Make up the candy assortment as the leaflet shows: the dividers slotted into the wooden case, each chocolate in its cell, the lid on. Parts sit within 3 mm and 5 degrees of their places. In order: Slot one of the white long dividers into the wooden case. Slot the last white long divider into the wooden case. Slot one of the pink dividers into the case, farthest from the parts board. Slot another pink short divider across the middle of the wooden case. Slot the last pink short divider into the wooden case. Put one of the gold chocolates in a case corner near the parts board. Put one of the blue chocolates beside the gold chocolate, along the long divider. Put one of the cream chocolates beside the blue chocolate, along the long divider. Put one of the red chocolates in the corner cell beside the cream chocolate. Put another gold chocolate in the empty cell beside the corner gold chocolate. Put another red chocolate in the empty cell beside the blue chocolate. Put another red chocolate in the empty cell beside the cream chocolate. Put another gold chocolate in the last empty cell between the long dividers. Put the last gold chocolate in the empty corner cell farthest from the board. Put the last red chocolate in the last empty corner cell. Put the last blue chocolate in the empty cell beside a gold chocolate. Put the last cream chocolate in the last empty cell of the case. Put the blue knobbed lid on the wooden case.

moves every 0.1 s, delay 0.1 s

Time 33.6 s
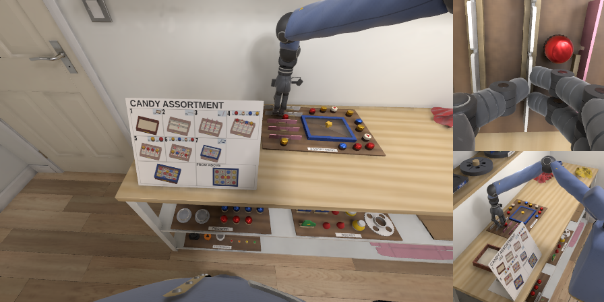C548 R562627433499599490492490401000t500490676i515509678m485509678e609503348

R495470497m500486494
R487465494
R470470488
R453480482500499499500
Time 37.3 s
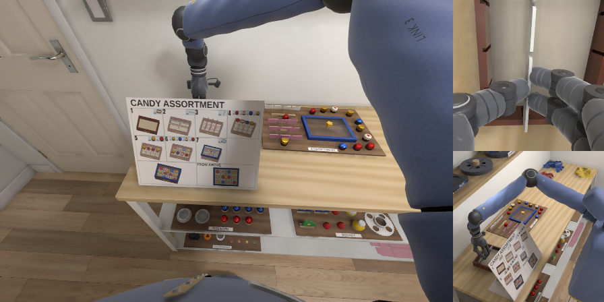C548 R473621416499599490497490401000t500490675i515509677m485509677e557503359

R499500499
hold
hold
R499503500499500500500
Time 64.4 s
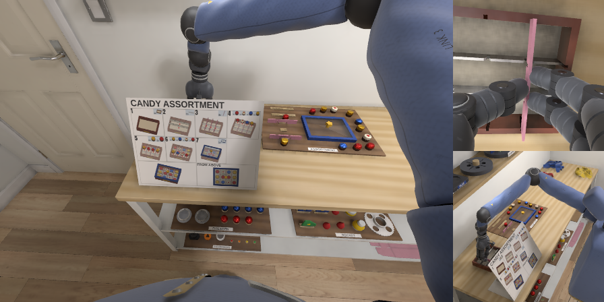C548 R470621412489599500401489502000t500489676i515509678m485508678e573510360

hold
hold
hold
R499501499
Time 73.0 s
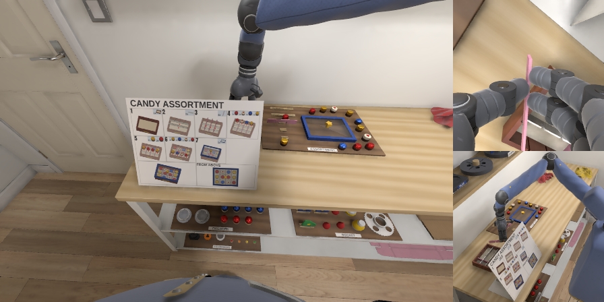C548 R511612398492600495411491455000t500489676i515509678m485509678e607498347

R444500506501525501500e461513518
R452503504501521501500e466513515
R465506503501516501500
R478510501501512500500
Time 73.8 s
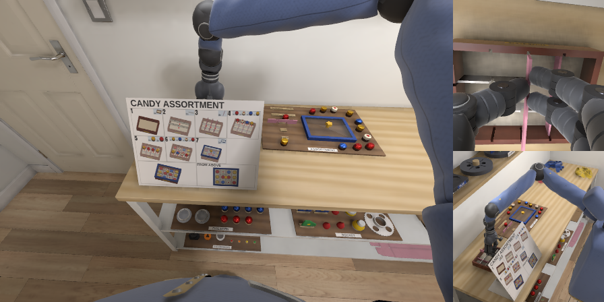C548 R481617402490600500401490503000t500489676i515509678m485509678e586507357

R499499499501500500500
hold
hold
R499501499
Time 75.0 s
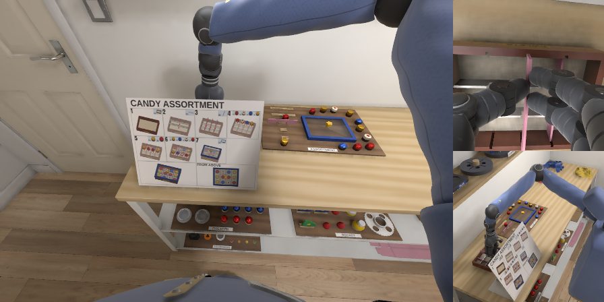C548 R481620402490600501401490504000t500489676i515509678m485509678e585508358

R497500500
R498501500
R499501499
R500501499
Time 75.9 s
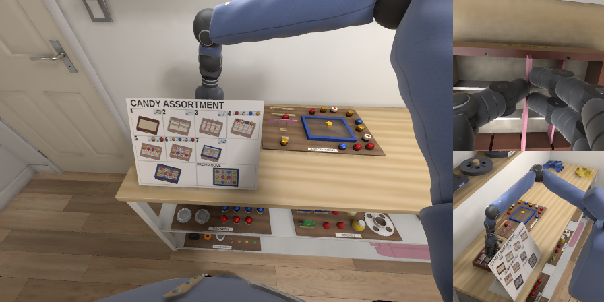C548 R481621402490600501401490504000t500489676i515509678m485509678e585509358

R499505499
R500505500
R499503499
R499501499
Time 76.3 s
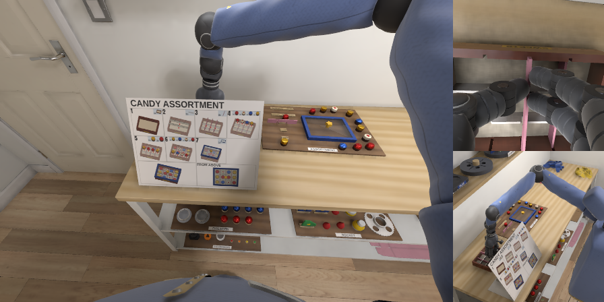C548 R481623402489599501401489504000t500489676i515509678m485509678e586511359

hold
hold
Rt500513494i500489495m500489495
Rt500504498i500496498m500496498
Rt500499500i500501500m500501500
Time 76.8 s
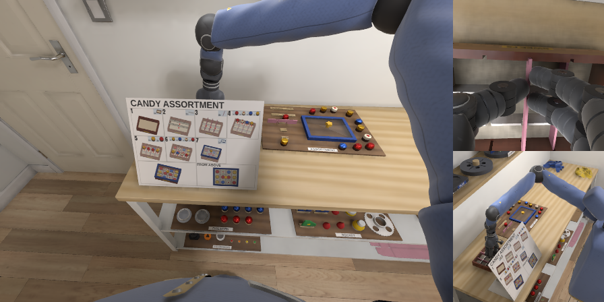C548 R481624402489599501401489504000t500489676i515509678m485509678e586511359

R499497499t500498500i500502500m500502500
R499489499t500497500i500503500m500503500
R501480500500498500500t500496500i500504500m500504500
R510474502500491500500t500495500i500505500m500506500e507483493
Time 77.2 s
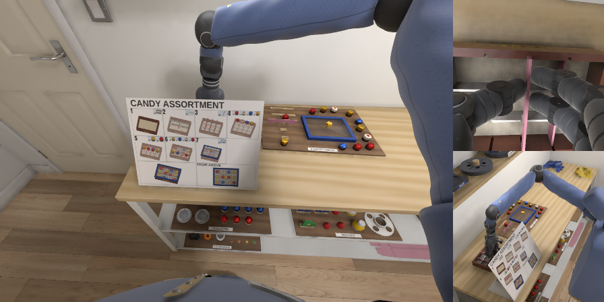C548 R481621402489599501401489503004t500486676i515512678m485512678e586510358

R522473504499484500500e514479489
R540480508499477500500i500503500e525482487
R554492511500472500500e531487486
R560498512500471500500e532488485
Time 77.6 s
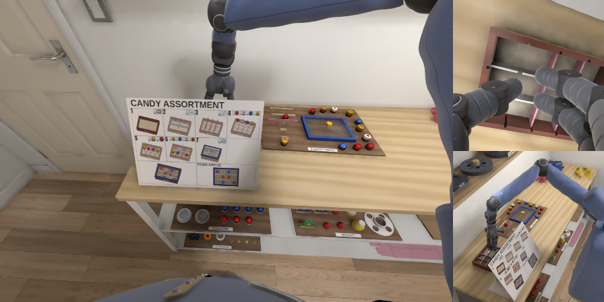C548 R494612405489599497404489476013t500482676i515517678m485517678e593502354

R560499512500471499500
R560498512500470499500
R559498511500470499500
R559499511500470499500e517488487
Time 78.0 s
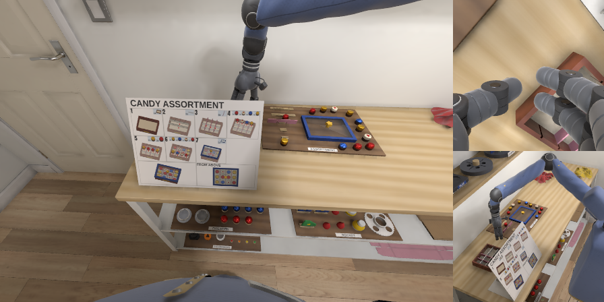C548 R521612410492599493424489436013t500482676i515517678m485517678e607497347

R559499511500471499500e513486487
R559498511500471499500e512488488
R559499512500471499500e510490490
R549504510501474499500e507494493
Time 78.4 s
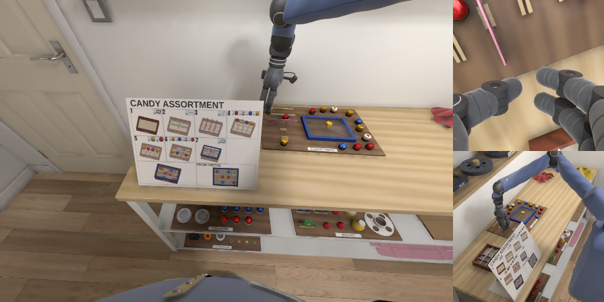C548 R548612415495599490459489410013t500482676i515517678m485517678e614491340

R539508508501479499500e509505498
R526511504500484499500e510516503
R514514502500489499500e506516505
R505511501501493499500
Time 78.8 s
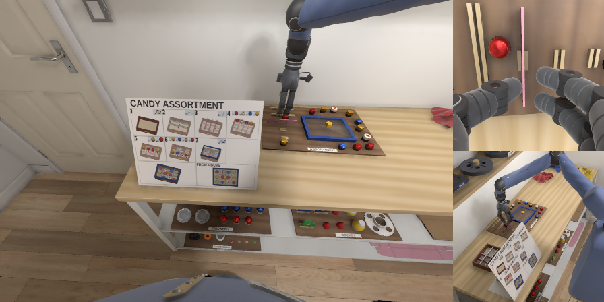C548 R564616418498599490487490401013t500482676i515517678m485517678e619492338

R500506500501496499500
hold
hold
R499499499500500500500
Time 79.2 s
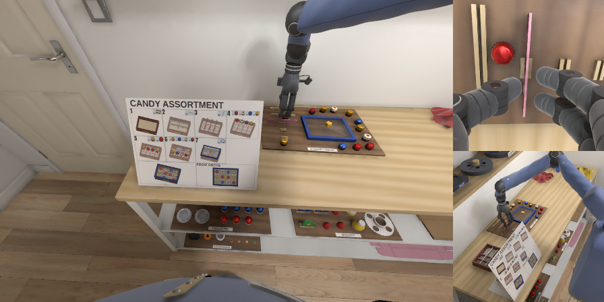C548 R565619419500600490492490401013t500482676i515517678m485517678e619494339

hold
R498498499t500495500i500505500m500504500
R494492498500505500500
R487486496501510500500
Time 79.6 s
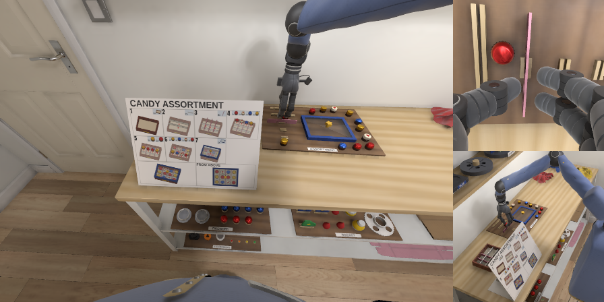C548 R564619419500600490491490401018t500479676i515519678m485519678e619494339

R475487494501516499500m500502500
R463491491501521499500
R451495489502527499500
R444495488502531499500e487510512
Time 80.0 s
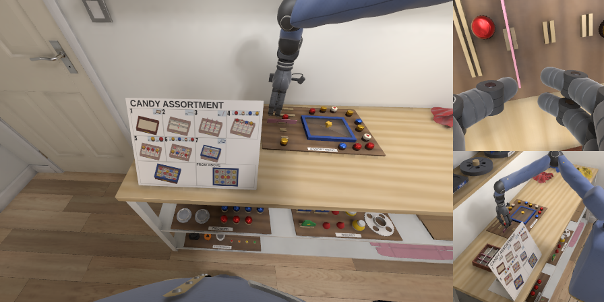C548 R552614416498600492464492407023t500477676i515522678m485522678e619494340

R440496487502532499500e481509514
R439496487502532499500e478510515
R440496487501532499500e475511516
R442496486501533499500e471510516
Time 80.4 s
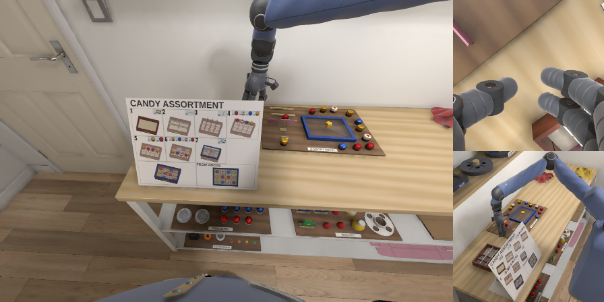C548 R526613411497600497425496434023t500477676i515522678m485522678e611497345

R441496487501533499500e462497513
R441495487501532499500e457494512
R448495488501528499500e460493509
R458497490501523499500e463490505
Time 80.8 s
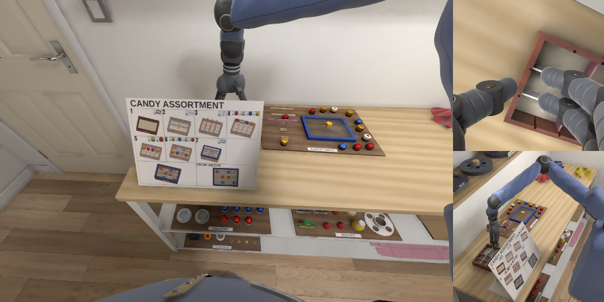C548 R501612406499600499403498477023t500477676i515522678m485522678e594496351

R470497494500517499500e472493503
R478498495500512500500e482501504
R486498497500508500500
R492498498500504500500
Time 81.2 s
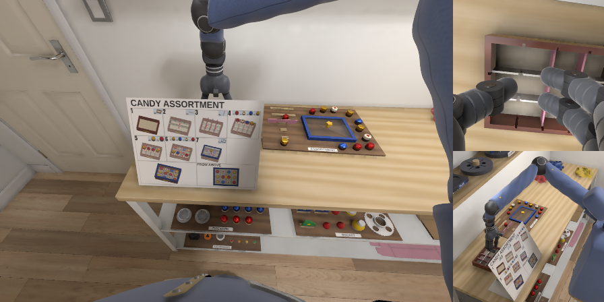C548 R489611403500600500400500501023t500477676i515522678m485522678e582493353

R496499498500502500500
hold
hold
hold
R507499501500495500500t500504500i500495500m500496500
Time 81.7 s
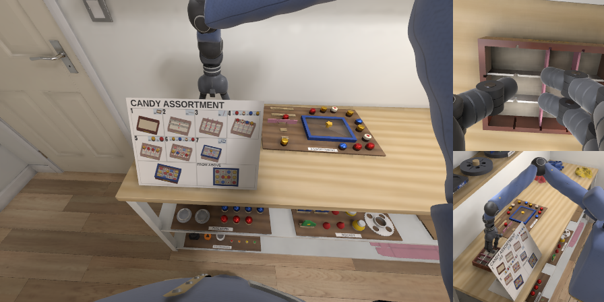C548 R488611403500600500400500504023t500477676i515522678m485522678e580494353

R518499503500489501500
R530499506500484501500t500499500i500500501m500499500
R540499508500479501500t500504499i500497499m500496499
R549499509500473502500t500502500i500499500m500498500e535492487
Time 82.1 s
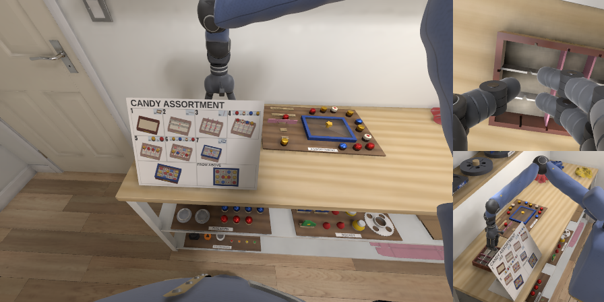C548 R495611405499600500401499489017t500479676i515519678m485519678e586493352

R555499511499469502500t500504499i500496499m500497499e535491485
R559499511499468502500t500507498i500493498m500494498e534492484
R560499512499468501500t500499501i500500501m500501501e530493485
R559499512499467501500i500502501m500502501e525493486
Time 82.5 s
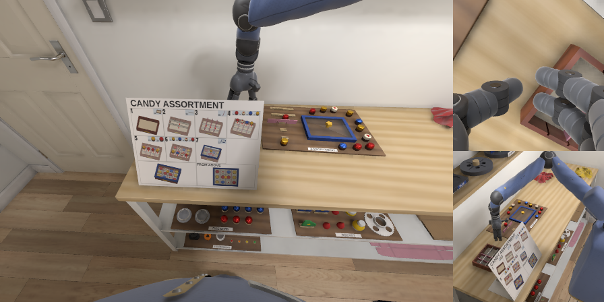C548 R519611409496600498415496448009t500484675i515515677m485515677e602489345

R559499512498467501500e520492487
R558499512498468501500e514492489
R557500512498468500500e510494491
R548504510499472500500e512506497
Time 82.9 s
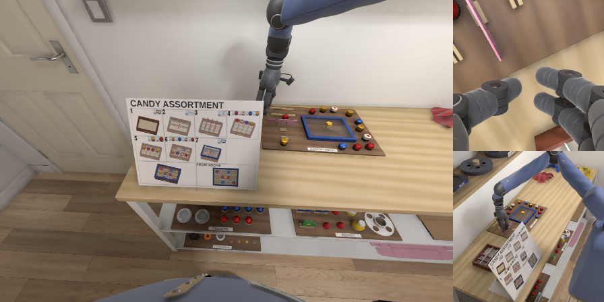C548 R545612415496600493450492414013t500481677i515517678m485517678e611485338

R538508507499477500500e516519503
R526512505499482499500e514524507
R514514502500487499500e509524509
R504511500500492499500e506520507
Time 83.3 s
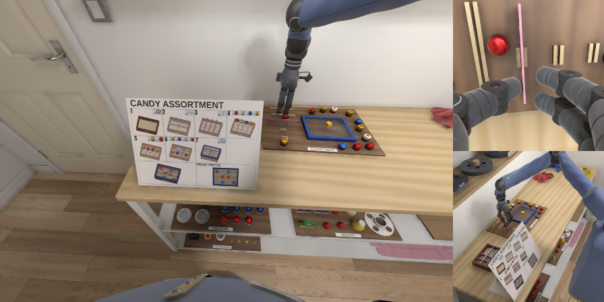C548 R563615418498600490484490402014t500481677i515517678m485517678e618490338

R500506499500496499500e503515506
hold
hold
R499499499500500500500
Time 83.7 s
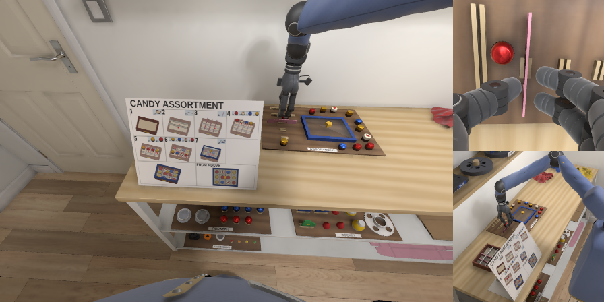C548 R564619419500600490492490401014t500481677i515517678m485517678e620495339

hold
hold
R499504500
R498510499
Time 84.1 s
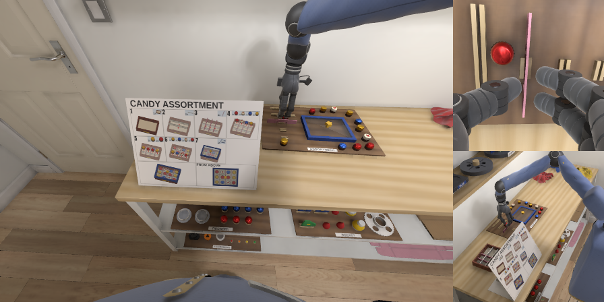C548 R564620419500600490492490401014t500481677i515517678m485517678e620495339

R498514499
R499514499
R499511499
R499507499
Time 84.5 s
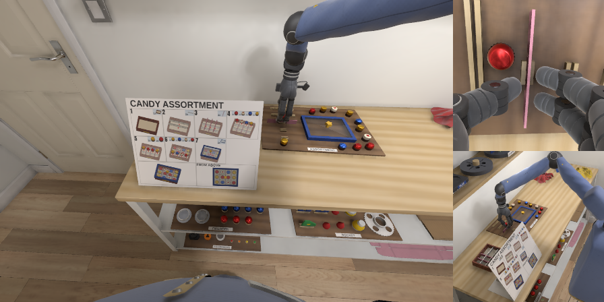C548 R564626419500599490492490401014t500481677i515517678m485517678e620499341

R499504499
hold
R499500499
hold
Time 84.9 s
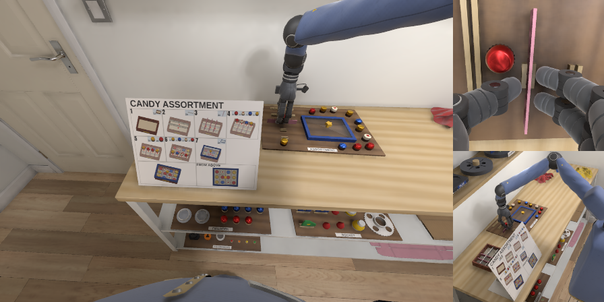C548 R564628419500600490492490401014t500481677i515517678m485517678e621500341

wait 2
Rt500505500i500495500m500495500
hold
Rt500505500i500495500m500495500
Rt500505500i500494500m500495500
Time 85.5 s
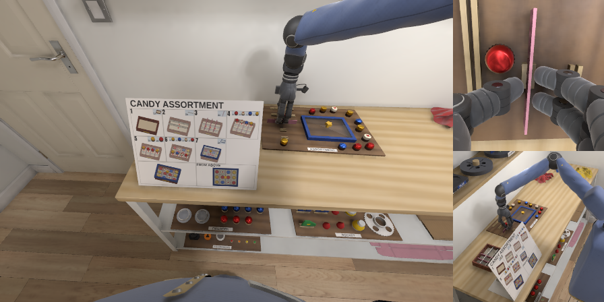C548 R564628419500600490492490401007t500484677i515514678m485514678e621500341

Rt500505500i500495500m500495500
Rt500505500i500495500m500495500
Rt500507496i500495497m500495497
Rt500513493i500489495m500490495
